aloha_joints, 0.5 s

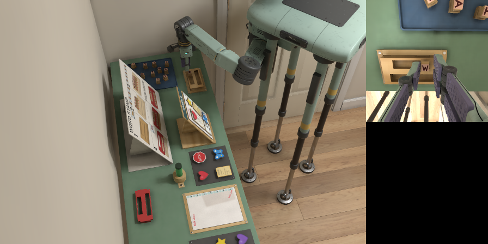R joints -117 107 73 124 67 94 -61, 462 286 881, 0 0 -100, 77 -64 0, 21. Torso joints 557. Base. Camera -524 1391 2316, 42 -45 -79, -77 -64 -5
[-2.035, 1.865, 1.281, 2.166, 1.168, 1.634, -1.059, 0.18, 0.557, 0.000, 0.000, 0.000]

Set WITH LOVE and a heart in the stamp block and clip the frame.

[-1.733, 1.890, 1.419, 1.736, 1.227, 1.660, -0.954, 0.17, 0.557, 0.000, 0.000, 0.000]
